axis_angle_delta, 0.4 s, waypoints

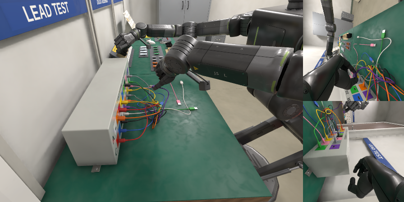R 735 -250 163, 78 27 -57, -4 93 37, 6, tips 17 32 106, 18 62 108, 6 43 74, -10 40 66, -21 39 59. L 534 101 142, 55 -27 -79, 43 90 0, 2, tips 14 -35 124, 16 -59 125, 7 -45 63, -10 -43 56, -22 -41 51. Base. Camera 572 623 431, -2 -83 -56, -100 4 -2

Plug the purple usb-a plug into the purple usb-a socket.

right position: 0.0 0.0 0.0; gripper: 0.6; thumb: 0.0 -0.1 0.0; index: 0.0 0.0 0.0; middle: 0.0 0.0 0.0; ring: 0.0 0.0 0.0; little: 0.0 0.0 0.0
left position: 0.5 -12.5 -0.2; rotation: 0.01 0.00 -1.00 24.8; gripper: 0.1; thumb: 0.5 -2.8 -1.2; index: 0.5 2.8 -1.3; middle: 0.0 0.0 0.0; ring: 0.0 0.0 0.0; little: 0.0 0.0 0.0
base: 0.0 0.0 0.0
